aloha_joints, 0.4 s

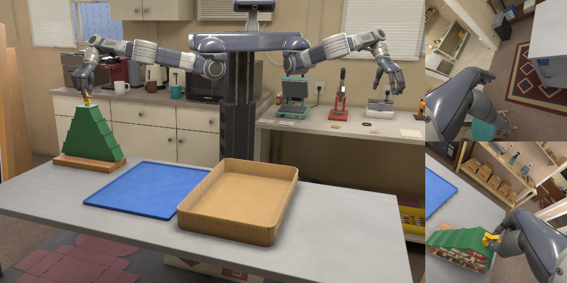R joints 87 104 94 56 -64 -101 -96, -39 -735 310, 4 -2 -100, 75 -66 5, 0, tips 16 36 124, 16 58 126, 7 43 68, -10 42 60, -22 41 55. L joints 3 109 79 101 -75 -105 -101, 366 471 336, 0 0 -100, -100 0 0, 96, tips 15 12 123, 21 -106 124, 4 -106 125, -13 -107 122, -28 -104 102. Torso joints 621. Base. Camera 1631 -737 629, -90 31 -32, 32 95 0
[0.061, 1.904, 1.385, 1.765, -1.301, -1.839, -1.755, 1.00, 0.015, 0.012, 0.123, 0.021, -0.106, 0.124, 0.004, -0.106, 0.125, -0.013, -0.107, 0.122, -0.028, -0.104, 0.102, 1.523, 1.810, 1.641, 0.973, -1.121, -1.762, -1.675, 0.00, 0.016, 0.036, 0.124, 0.016, 0.058, 0.126, 0.007, 0.043, 0.068, -0.010, 0.042, 0.060, -0.022, 0.041, 0.055, 0.621, 0.000, 0.000, 0.000]

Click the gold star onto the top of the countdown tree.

[0.061, 1.904, 1.386, 1.766, -1.301, -1.839, -1.755, 1.00, 0.015, 0.012, 0.123, 0.021, -0.106, 0.124, 0.004, -0.106, 0.125, -0.013, -0.107, 0.122, -0.028, -0.104, 0.102, 1.523, 1.811, 1.640, 0.973, -1.121, -1.763, -1.674, 0.09, 0.015, 0.028, 0.124, 0.015, 0.067, 0.126, 0.007, 0.044, 0.067, -0.010, 0.042, 0.061, -0.022, 0.041, 0.055, 0.621, 0.000, 0.000, 0.000]
